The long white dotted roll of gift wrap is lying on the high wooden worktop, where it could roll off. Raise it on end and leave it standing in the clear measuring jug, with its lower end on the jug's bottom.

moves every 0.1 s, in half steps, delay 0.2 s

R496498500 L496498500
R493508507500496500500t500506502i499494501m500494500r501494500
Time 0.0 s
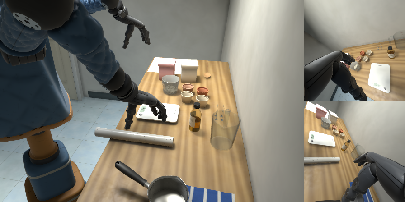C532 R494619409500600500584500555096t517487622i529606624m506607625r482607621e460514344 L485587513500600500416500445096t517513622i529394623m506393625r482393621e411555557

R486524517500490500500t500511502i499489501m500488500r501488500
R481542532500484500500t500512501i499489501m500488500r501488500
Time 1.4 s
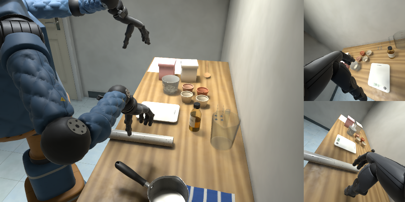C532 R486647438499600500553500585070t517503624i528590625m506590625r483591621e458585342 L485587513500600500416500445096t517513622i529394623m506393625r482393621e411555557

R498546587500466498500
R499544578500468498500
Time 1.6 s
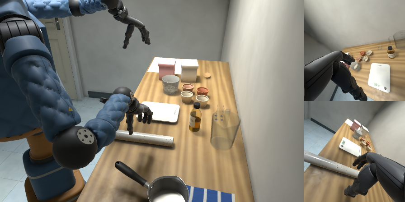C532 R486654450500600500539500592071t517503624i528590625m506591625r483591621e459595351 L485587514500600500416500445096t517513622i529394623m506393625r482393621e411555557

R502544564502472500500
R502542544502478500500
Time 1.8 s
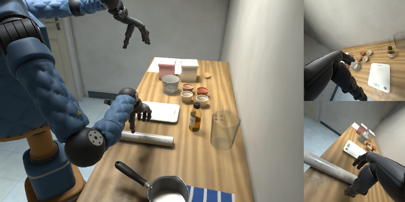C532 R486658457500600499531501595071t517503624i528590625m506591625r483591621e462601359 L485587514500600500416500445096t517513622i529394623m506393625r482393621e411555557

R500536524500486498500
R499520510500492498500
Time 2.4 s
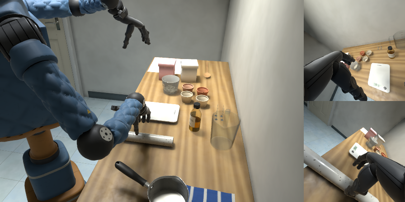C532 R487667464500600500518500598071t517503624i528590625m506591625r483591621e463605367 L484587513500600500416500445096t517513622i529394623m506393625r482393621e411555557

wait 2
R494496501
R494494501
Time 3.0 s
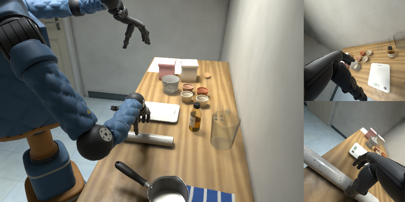C532 R486667464500600500519500598071t517503624i528590625m506591625r483591621e463605366 L485587513500600500416500445096t517513622i529394623m506393625r482393621e411555557

R496500500t500499500m500499500
R494512499t500500499r500498500
R492526497500500502500t500505500i500497500m500498500r501494500
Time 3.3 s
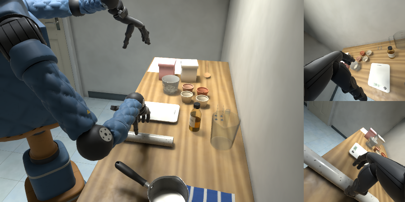C532 R487666464500600500519500598071t517503624i528590625m506591625r483591621e463605366 L485587513500600500416500445096t517513622i529394623m506393625r482393621e411555557

R492538497t500503500i500495500m500495500r500496500
R494544499t500505500m500495500r500495500
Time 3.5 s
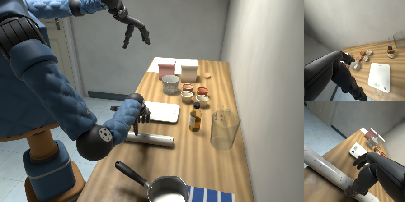C532 R486669463500600500519500598070t517503624i528590625m506590625r484590621e462606367 L485587513500600500416500446096t517513622i529394623m506393625r482393621e411555557

R496542498t500504500i500495500m500495500r500496500
R498532500i500495500m500495500r500495500
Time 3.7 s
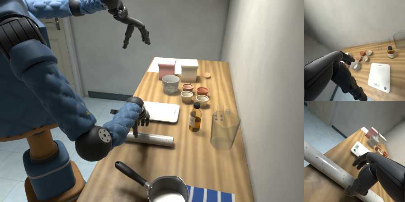C532 R485673463499600500519500598064t517506624i527587625m506587625r484586621e461607368 L485587513500600500416500446096t517513622i529394623m506393625r482393621e411555557

R498520500t500504500i500495500m500495500r500495500
R498510500t500504500i500495500m500495500r500495500
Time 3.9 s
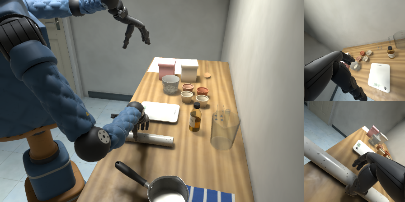C532 R485678463499600500519500598059t517509624i527584625m506584625r484584621e461608369 L485587513500600500416500446096t517513622i529394623m506393625r482393621e411555557

R496504500t500504500i500495500m500495500r500495500
R496502500t500504500i500495500m500495500r500495500
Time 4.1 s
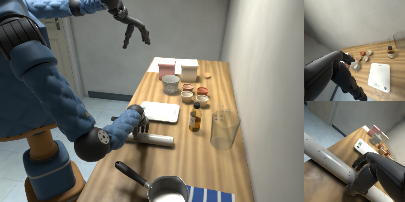C532 R486680463499600500519500598052t517511624i527580625m506580625r484580621e460609369 L485587514500600500416500445096t517513622i529394623m506393625r482393621e411555557

Rt500504500i500495500m500495500r500495500
Rt500504500i500495500m500495500r500495500
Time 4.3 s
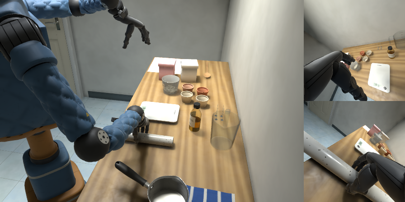C532 R485681463499600500519500598049t517513624i526578625m506578625r485578621e460609369 L485587513500600500416500445096t517513622i529394623m506393625r482393621e411555557

Rt500504500i500495500m500495500r500495500
Rt499500500i499495500m500495500r500495500
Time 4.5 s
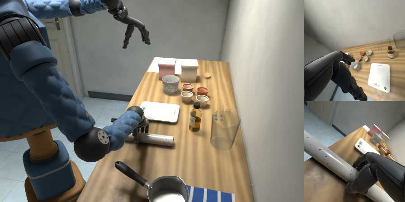C532 R485681463499600500519500598043t517515624i526575625m506575625r485575621e460609369 L485587513500600500416500445096t517513622i529394623m506393625r482393621e411555557

Rt500504500i500498500m500499500r500495500
Rt500512498i500496499m500499499r500498500
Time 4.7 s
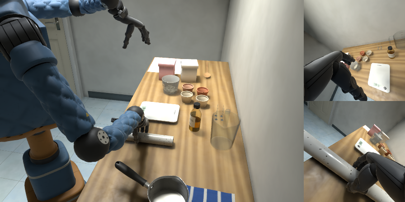C532 R485681463499600500519500598041t517515624i526573625m506573625r485572621e460609369 L485587514500600500416500445096t517513622i529394623m506393625r482393621e411555557

Rt501520497i499493498m500498499r500498499
Rt501521496i499491498m500496498r500497499
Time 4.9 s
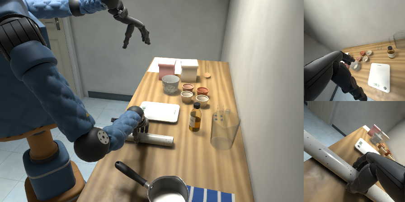C532 R485681463499600500519500598040t517516624i526572625m506572625r485571622e460609369 L485587514500600500416500445096t517513622i529394623m506393625r482393621e411555557

R498494500t501521496i499489497m500493498
R498480500t501520496r500497499
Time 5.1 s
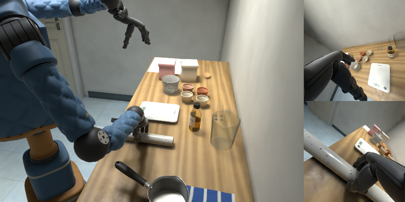C532 R485681463499600500519500598039t517517624i526572625m506572625r485571621e460609369 L485587513500600500416500445096t517513622i529394623m506393625r482393621e411555557

R500462500
R504442502i499489498m500494499
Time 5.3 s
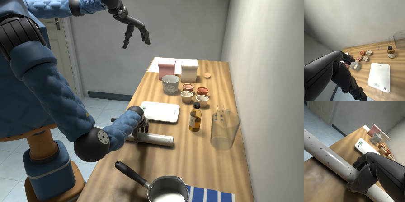C532 R485679463499600500519500598038t517517624i526572624m506572624r485571621e460609369 L485587514500600500416500445096t517513622i529394623m506393625r482393621e411555557

R508424499500500498500
R514408499497500494500
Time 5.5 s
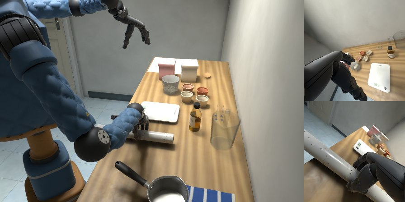C532 R486674463500600500519500598038t517517624i526572624m506572624r485571621e462607367 L485587513500600500416500445096t517513622i529394623m506393625r482393621e411555557

R522398500497502488500
R530396501492502481500
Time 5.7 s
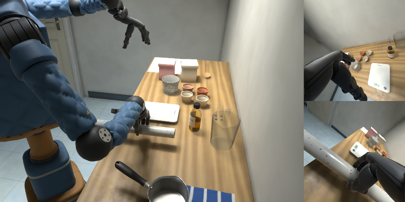C532 R488664463502600499519500598038t517517624i526572625m506572625r485571621e464604366 L485587513500600500416500446096t517513622i529394623m506393625r482393621e411555557

R534402501489504473500
R540408500489504467500
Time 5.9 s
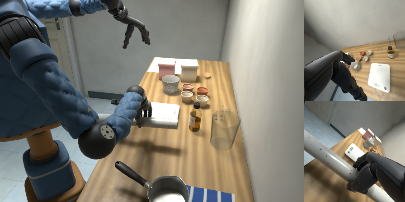C532 R492653462509600497520501598038t517517624i526572625m506572625r485571621e467600365 L485587513500600500416500445096t517513622i529394623m506393625r482393621e411555557

R544412500487504465500
R550414499487504465500
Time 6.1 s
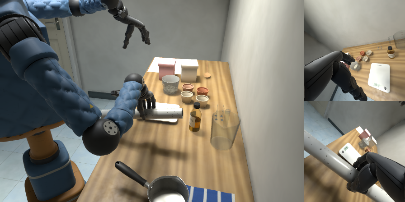C532 R498641462524597491522503597038t517517624i526572625m506572625r485571621e470598366 L485587514500600500416500445096t517513622i529394623m506393625r482393621e411555557

R556418499489506465500
R560422498489506465500
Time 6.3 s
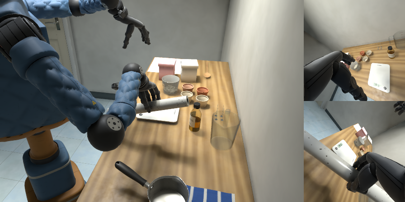C532 R503634462533593487524505597038t517517624i526572625m506572625r485571621e473596368 L485587513500600500416500445096t517513622i529394623m506393625r482393621e411555557

R564426498487504465500
R568432498487504465500
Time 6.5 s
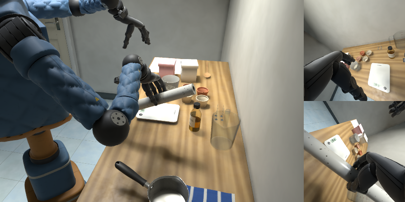C532 R511625461545588483527505596038t517517624i526572625m506572625r485571621e476594371 L485587513500600500416500445096t517513622i529394623m506393625r482393621e411555557

R572436497487504465500
R574440497487504465500
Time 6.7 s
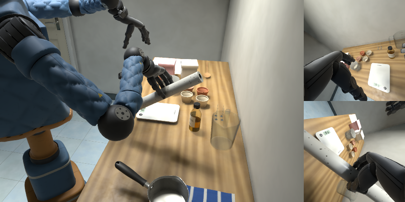C532 R519618461556580478529506595038t517517624i526572625m506572625r485571621e478592374 L485587513500600500416500445096t517513622i529394623m506393625r482393621e411555557

R576442497487504465500
R578448497489504465500
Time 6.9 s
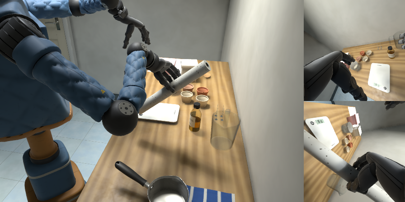C532 R528611460565571473532507595038t517517624i526572625m506572625r485571621e481590376 L485587513500600500416500446096t517513622i529394623m506393625r482393621e411555557

R580454497489504465500
R582458496487504465500
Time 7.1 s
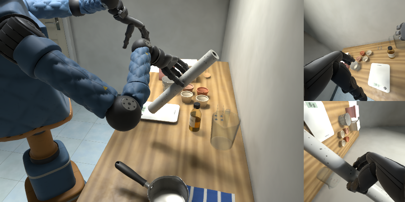C532 R540604460575557468535507593038t517517624i526572625m506572625r485571621e482589378 L485587513500600500416500446096t517513622i529394623m506393625r482393621e411555557

R582462496487504465500
R582468496489504465500
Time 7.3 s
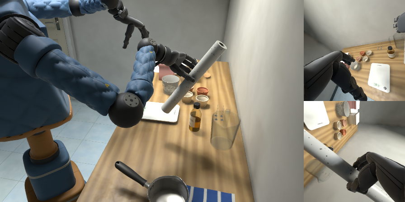C532 R547601459580548464537507593038t517517624i526572625m506572625r485571621e484588380 L485587513500600500416500445096t517513622i529394623m506393625r482393621e411555557

R582474496489504463500
R582480496489504463500
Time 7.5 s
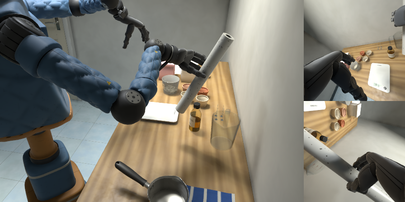C532 R557597459585536461539506592038t517517624i526572625m506572625r485571621e485587382 L485587513500600500416500445096t517513622i529394623m506393625r482393621e411555557

R578484497489504465500
R566492498489504471500
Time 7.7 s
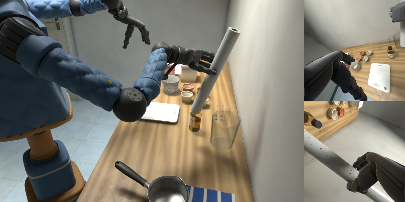C532 R566594458588522458542505591038t517517624i526572625m506572625r485571621e485587385 L485587513500600500416500445096t517513622i529394623m506393625r482393621e411555557

R550496499492502477500
R532498499494500482500
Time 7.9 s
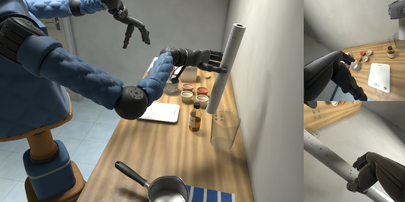C532 R576593457589508455545504589038t517517624i526572625m506572625r485571621e486588389 L485587513500600500416500446096t517513622i529394623m506393625r482393621e411555557

R518498498497500488500
R506498499
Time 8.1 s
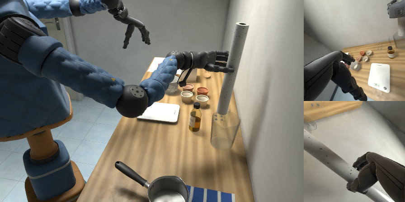C532 R580593457589502455545503589038t517517624i526572625m506572625r485571621e486588391 L485587514500600500416500446096t517513622i529394623m506393625r482393621e411555557

hold
hold
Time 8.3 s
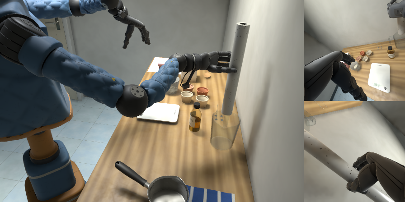C532 R580593457589500455545502589038t517517624i526572625m506572625r485571621e486589391 L485587513500600500416500445096t517513622i529394623m506393625r482393621e411555557

R496498500
R496500500498500500500
R498512498e500498502
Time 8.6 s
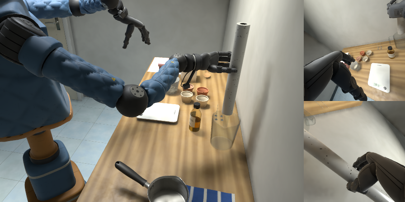C532 R580593457589501455545502589038t517517624i526572625m506572625r485571621e486589391 L485587513500600500416500445096t517513622i529394623m506393625r482393621e411555557

R496528496
R496544496
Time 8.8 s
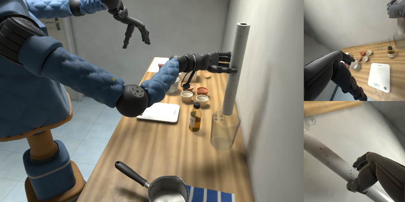C532 R580594457589500455545503589038t517517624i526572625m506572625r485571621e486589391 L485587514500600500416500445096t517513622i529394623m506393625r482393621e411555557

R496558498
R496568500
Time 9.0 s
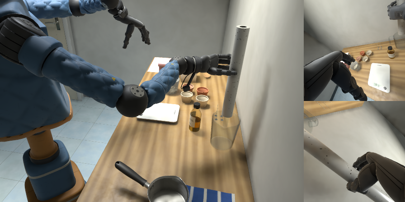C532 R580598457589500455545503589038t517517624i526572625m506572625r485571621e485590392 L485587514500600500416500445096t517513622i529394623m506393625r482393621e411555557

R496578500
R496584500
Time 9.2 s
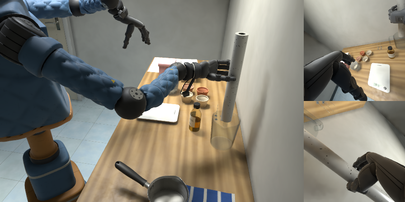C532 R580605457589500455545503589038t517517624i526572625m506572625r485571621e483593393 L485587513500600500416500445096t517513622i529394623m506393625r482393621e411555557

R496582500
R494572501
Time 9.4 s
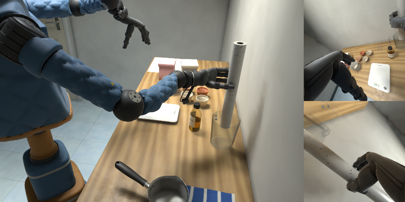C532 R581615457589500455545503589038t517517624i526572625m506572625r485571621e481597396 L485587513500600500416500445096t517513622i529394623m506393625r482393621e411555557

R496560500
R496548500
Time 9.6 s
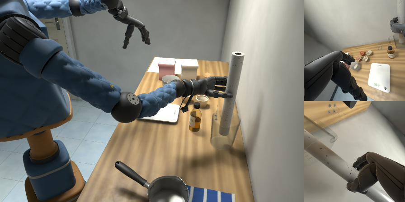C532 R580624457589500455545503589038t517517624i526572625m506572625r485571621e479599399 L485587513500600500416500445096t517513622i529394623m506393625r482393621e411555557

R496536500
R496522500
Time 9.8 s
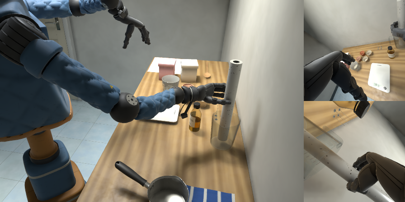C532 R580631456589500455545503589038t517517624i526572625m506572625r485571621e478601402 L485587513500600500416500445096t517513622i529394623m506393625r482393621e411555557

R496510500
R496502498500500502500
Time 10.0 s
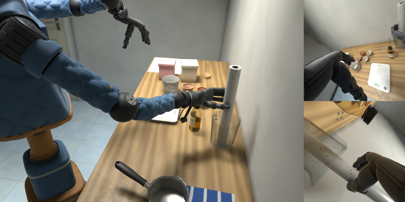C532 R580635457589500455545503589038t517517624i526572625m506572625r485571621e478602404 L485587514500600500416500445096t517513622i529394623m506393625r482393621e411555557

hold
hold
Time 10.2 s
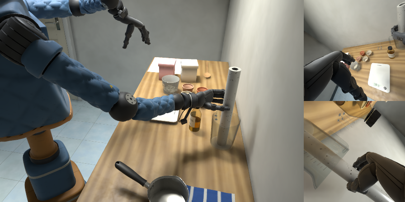C532 R581635457589500455545503589038t517517624i526572625m506572625r485571621e478602404 L484587514500600500416500446096t517513622i529394623m506393625r482393621e411555557

R496500498t502515498i500492499m500495499r500498500
R496498500t501505500i500497500m500498500r500499500
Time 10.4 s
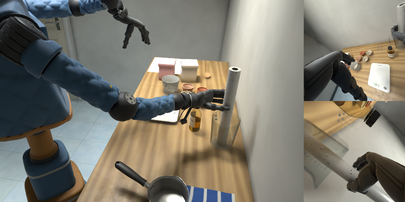C532 R581635457589501455545503589038t517517624i526572625m506572625r485571621e478602404 L484587514500600500416500445096t517513622i529394623m506393625r482393621e411555557

R496496498t500499500i500501500m500501500r500501500
Rt500501500i500500499m500500499r500500499e506494501
R496494498t500500499i500501500m500501500r500501500
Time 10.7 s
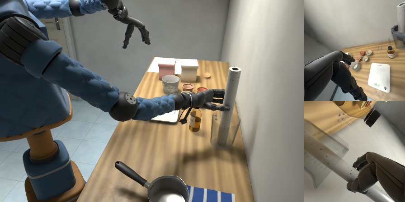C532 R581635457589501455545503589040t517516624i526572625m506572625r485572621e478602404 L485587514500600500416500445096t517513622i529394623m506393625r482393621e411555557

Rt500499500i500501500m500501500r500502500 L496496500
R496492500t500496500i500505500m500505500r500505500
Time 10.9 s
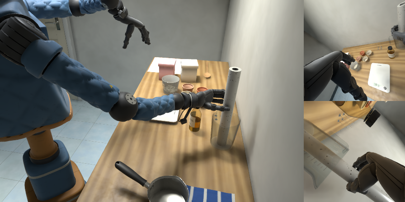C532 R580635457589501455545503589041t517515624i526573625m506573625r485572621e478601403 L485587514500600500416500445096t517513622i529394623m506393625r482393621e411555557

R494492501t500490500i501511500m500512500r499512500
R483492508t500487500i501515500m500516500r499515500
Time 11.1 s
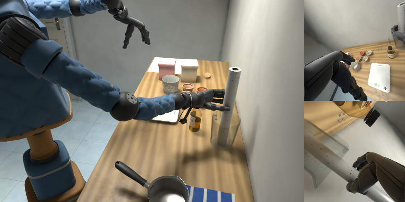C532 R581635457589501455545503589043t517514624i526574625m506574625r485573621e478601403 L485587514500600500416500446096t517513622i529394623m506393625r482393621e411555557

R471494513t500485500i502517500m500518500r498517500
R456492520t500489500i501513500m500513500r499514500
